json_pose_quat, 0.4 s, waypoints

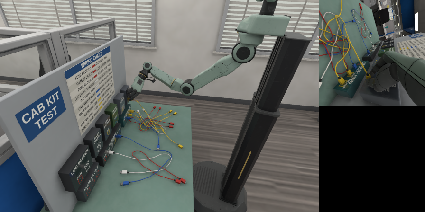R 758 111 179, 53 21 -82, -35 93 0, 0, tips 22 43 148, 22 71 151, 8 54 76, -13 52 67. Base. Camera 145 1074 816, 31 -79 -53, -92 -39 4
{"arm": {"position": [0.758, 0.111, 0.179], "rotation": [0.295, -0.172, 0.938, 0.056], "gripper": 0.000, "thumb": [0.022, 0.043, 0.148], "index": [0.022, 0.071, 0.151], "middle": [0.008, 0.054, 0.076], "ring": [-0.013, 0.052, 0.067]}, "base": [0.000, 0.000, 0.000]}

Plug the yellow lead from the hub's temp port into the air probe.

{"arm": {"position": [0.757, 0.112, 0.179], "gripper": 0.003, "thumb": [0.022, 0.041, 0.148], "index": [0.022, 0.072, 0.151], "ring": [-0.014, 0.052, 0.066]}}
